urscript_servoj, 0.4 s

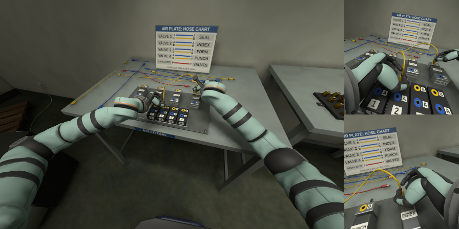R joints 70 23 -35 80 28 -74 130, 733 -25 77, 53 61 -59, 78 -62 6, 6, tips 15 26 90, 15 53 91, 5 36 62. L joints 57 59 -41 118 46 -66 134, 600 117 78, 36 -72 -59, -91 -42 -4, 7, tips 15 -26 90, 15 -53 92, 5 -36 62. Torso joints 166. Base. Head 9 33. Camera 201 14 420, 68 12 -72, 14 -99 -3
servoj([1.2139, 0.3953, -0.6025, 1.3944, 0.4908, -1.2959, 2.2636]) # right
rq_move(236) # right
set_thumb([0.015, 0.026, 0.090]) # right
set_index([0.015, 0.053, 0.091]) # right
set_middle([0.005, 0.036, 0.062]) # right
servoj([0.9916, 1.0216, -0.7080, 2.0661, 0.7945, -1.1443, 2.3413]) # left
rq_move(234) # left
set_thumb([0.015, -0.026, 0.090]) # left
set_index([0.015, -0.053, 0.092]) # left
set_middle([0.005, -0.036, 0.062]) # left
set_torso([0.166])
set_base([0.000, 0.000, 0.0000])
set_head([0.1485, 0.5812])

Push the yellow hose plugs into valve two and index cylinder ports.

servoj([1.2143, 0.3939, -0.6038, 1.3907, 0.4881, -1.2919, 2.2636]) # right
rq_move(254) # right
set_thumb([0.015, 0.030, 0.090]) # right
set_index([0.015, 0.047, 0.091]) # right
servoj([0.9879, 1.0229, -0.7074, 2.0687, 0.7921, -1.1435, 2.3422]) # left
rq_move(254) # left
set_thumb([0.015, -0.030, 0.090]) # left
set_index([0.016, -0.047, 0.092]) # left
set_base([0.000, 0.000, 0.0002])
